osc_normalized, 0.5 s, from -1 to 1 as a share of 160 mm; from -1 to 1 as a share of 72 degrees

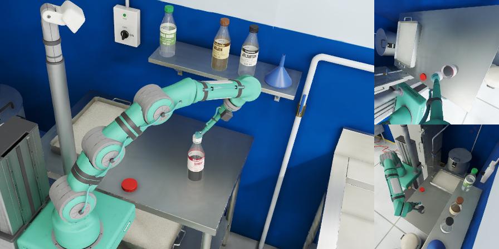R 303 512 225, -49 -10 -87, 78 40 -49, 40. Camera 664 -753 1365, -24 73 -64, 93 36 6

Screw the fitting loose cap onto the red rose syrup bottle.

[0.068, -0.007, -0.039, 0.000, 0.000, 0.000, -1.00]
